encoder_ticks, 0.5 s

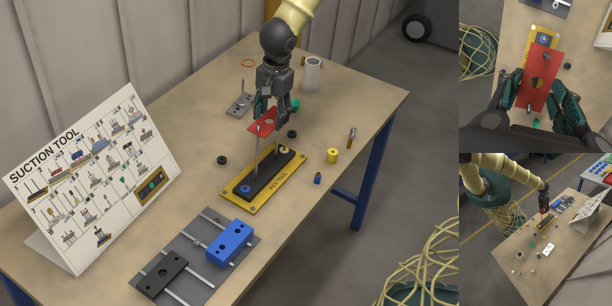R joints 142 21 25 116 -49 -44 -15, 656 -158 225, 0 0 -100, 89 -47 1, 55. Torso joints 631. Base. Camera 602 853 1058, 12 -71 -69, -99 -17 1
3666,2290,2329,3373,1495,1548,1881,55,631,0,0,2048

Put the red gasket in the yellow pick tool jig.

3610,2264,2303,3374,1455,1618,1911,46,630,0,0,2048
